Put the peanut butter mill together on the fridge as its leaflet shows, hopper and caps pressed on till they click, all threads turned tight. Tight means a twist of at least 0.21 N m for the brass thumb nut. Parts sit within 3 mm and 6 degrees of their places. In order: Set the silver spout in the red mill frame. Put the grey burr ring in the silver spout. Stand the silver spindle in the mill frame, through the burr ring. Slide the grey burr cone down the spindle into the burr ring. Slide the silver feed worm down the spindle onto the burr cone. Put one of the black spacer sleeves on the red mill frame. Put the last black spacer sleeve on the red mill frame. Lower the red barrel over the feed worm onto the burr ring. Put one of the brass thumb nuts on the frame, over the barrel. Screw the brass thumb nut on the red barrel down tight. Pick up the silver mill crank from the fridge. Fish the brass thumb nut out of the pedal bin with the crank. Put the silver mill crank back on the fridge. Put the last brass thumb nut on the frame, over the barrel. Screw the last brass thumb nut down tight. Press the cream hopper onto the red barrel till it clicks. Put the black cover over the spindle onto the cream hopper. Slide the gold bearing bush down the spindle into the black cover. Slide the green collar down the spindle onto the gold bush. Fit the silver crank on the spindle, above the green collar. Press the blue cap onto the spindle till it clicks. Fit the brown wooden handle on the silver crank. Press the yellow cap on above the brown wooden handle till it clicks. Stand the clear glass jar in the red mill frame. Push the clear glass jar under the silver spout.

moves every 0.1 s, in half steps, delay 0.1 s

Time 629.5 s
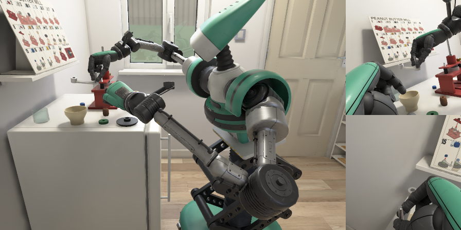C521 R429547468491583444407473475000t515538625i516555626m506545566r490542559l479541553e495530577 L456558433472558577563571469020t515478624i515428625m507457575r490460566l478461560e549587355

R553520512508460507500t501510497i502489496m500500498r499500498 L495498517507528528500
R549520523506460508500t501511497i502488496m500500497r499501498l500500498 L495498517507528528500
R543520532505460506500r500501498 L496500518505530529500e458534546
R540520537505460506500l500501499 L496500518505530529500
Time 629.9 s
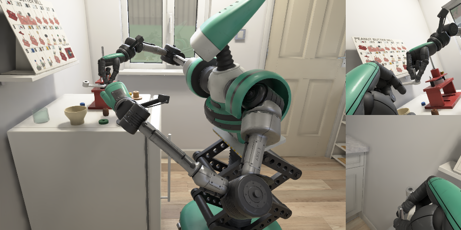C521 R440551471502585447419470449000t515538625i516554626m507545564r490543557l478541552e500536583 L455557436478549584541583463020t515478624i515428625m507457575r490460566l478461560e541597365

R535520541505458509500t501511496 L498500520506530526500
R533518545505458509500 L496498521506528526500
R530514550503460508500 L494498525506528526500
R528512552503460508500 L492498529506530526500
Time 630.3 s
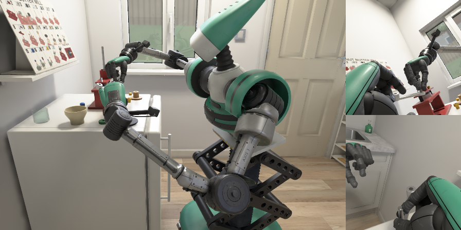C521 R447555479511587451439467428000t515538625i516554626m507545563r490543556l478542551e505543587 L455557440486542590516590460020t515478624i515428625m507457575r490460566l478461560e531600374

R525514551502458509500 L493496533506530526500
R524514553502458509500 L493496536506528526500
R524510555502460509500 L492496542506528526500
R522508557502460509500 L492494547507530528500
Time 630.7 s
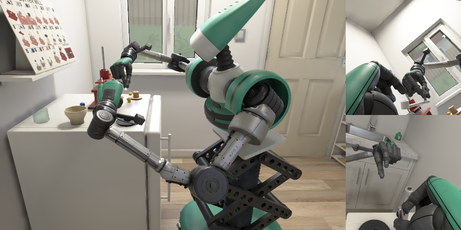C521 R453557490518588456463465414000t515538624i516554626m507545563r490543556l478542551e509546589 L454556447498536593492593464020t515478624i515428625m507457575r490460566l478461560e520598384

R519508556500458510500 L491494553507530528500
R519508556499458508500 L490494559506528526500
R515506544499468506500 L489494563506528526500
R508504527501482502500 L489492563504528528500
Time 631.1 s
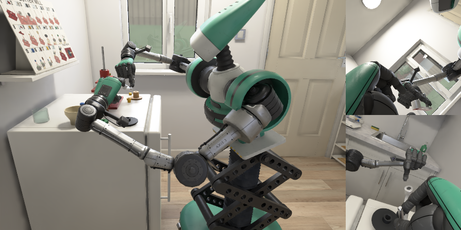C521 R457558502523589461492462408000t515538624i516554626m507545563r490543556l478542551e510547590 L452555460512532594465590474020t515478624i515428625m507457575r490460566l478461560e509591397

L489492560506528526500e450436553
Rt502507498i502492497 L491492556504526525500e456428545
Rt502505499i501495498m500500501r500500501l501499501 L492494542504518518500e468442533
Rm500500502r500499502l501499502
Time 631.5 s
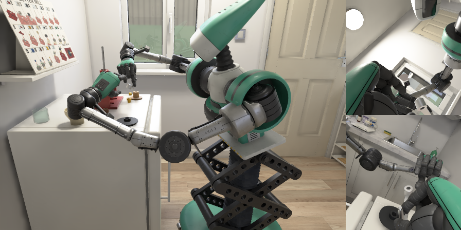C521 R457559503525589462494463407000t515538625i517554626m507545563r490543556l478542551e509547590 L451554470523532592448584484020t515478624i515428625m507457575r490460566l478461560e500578407

Rm500499503r500499503
Rt499504499i500497499l500499502 L500498497498500501500
Rt500505498i501496498
Rt500506498i501495498l501500500
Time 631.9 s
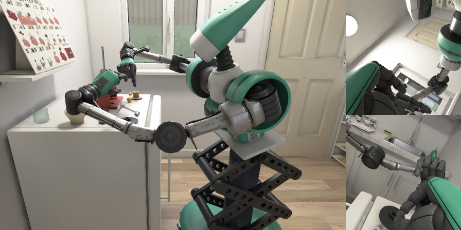C521 R457559503525589463494463407000t516540624i517552625m507544566r490542559l478541554e509547590 L450553471524532592445583485020t515478624i515428625m507457575r490460566l478461560e499577407

Rt500507498i501493498m500501499r500500499l500501499
Rt501508498m500501498r500501498l500501498
Rt500509497i501491497r500501497
Rt500503499i500497499m500500498l500500498
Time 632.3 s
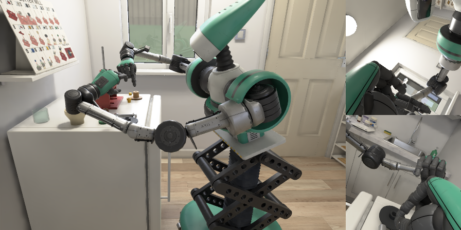C521 R457559503525589463494463407000t515541624i517551625m507545565r490543557l478541552e509547590 L450553471524532592445582485020t515478624i515428625m507457575r490460566l478461560e499577407

Rm500500499r500500499l501500500 L503498490499498496500
Rt500498499i500502500m500499503r500498502l501499502 L505496468497492487500e516518462
Rt500494500i499507500m500499508r500499504l500499503 L506492444494486479500e527532438
Rt500492500i499510500m500499506r500498508l501498506 L509488424493482472500e536536426
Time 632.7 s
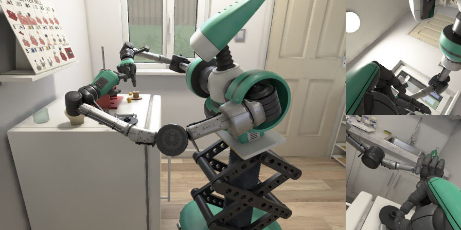C521 R457559503525589462494463407000t515539624i516553625m507544567r490541559l479540553e509547590 L451553466522533592453586480020t515478624i515428625m507457575r490460566l478461560e502580401

R498504494502500503500l500499505 L509486421492478468500
R492512483509498511500m500500502 L509486434491478466500
R486524473516494520500r500500502l500500502 L507490451491478466500
R483530465518492526500m500500502 L504494466492478468500e539528459
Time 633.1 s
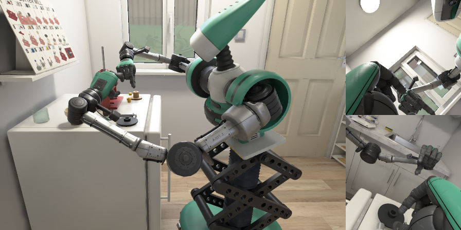C521 R456562500519593468498468405005t515532624i516562625m507543572r490540565l478539558e507545588 L452550453515535593477592469020t515478624i515428625m507457575r490460566l478461560e510587387

R479534461521492529500m500500502r500500501e465484482 L501496476492478468500
R479536461521492529500l500500501e465488479 L502494483491478466500
R480540462521492527500 L501496489491478466500
R481540467518494526500 L501496492491478466500
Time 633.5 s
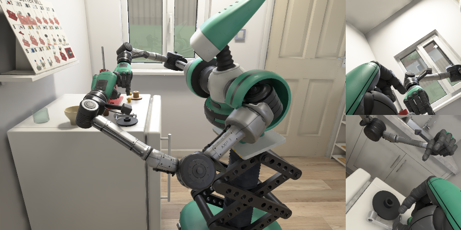C521 R450570492501599484510484402006t515532624i516562625m507543574r490540566l478539560e500542584 L452550448509538592507592461020t515478624i515428625m507457575r490460566l478461560e517591379

R484544470517494525500 L501496494491478466500
R486544473515496522500 L501496494491478466500
R489546476514496517500t500501500 L501496494492478468500
R489544480511496514500 L498496494492478468500
